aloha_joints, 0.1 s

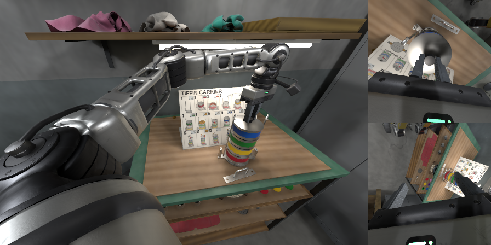R joints 144 89 -87 124 -35 103 -127, 222 -260 1267, 11 52 -85, -13 85 50, 110. L joints 103 31 -95 70 -79 95 -65, 543 193 1097, -1 -2 -100, -97 23 0, 24. Torso joints 463. Base. Head 49 35. Camera 98 66 1352, 54 61 -58, 75 -66 0
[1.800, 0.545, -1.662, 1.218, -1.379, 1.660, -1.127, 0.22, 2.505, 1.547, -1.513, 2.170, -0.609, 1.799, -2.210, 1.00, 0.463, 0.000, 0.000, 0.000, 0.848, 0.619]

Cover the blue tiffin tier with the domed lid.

[1.799, 0.546, -1.663, 1.219, -1.379, 1.659, -1.126, 0.36, 2.505, 1.547, -1.514, 2.169, -0.609, 1.799, -2.210, 1.00, 0.463, 0.000, 0.000, 0.000, 0.847, 0.619]
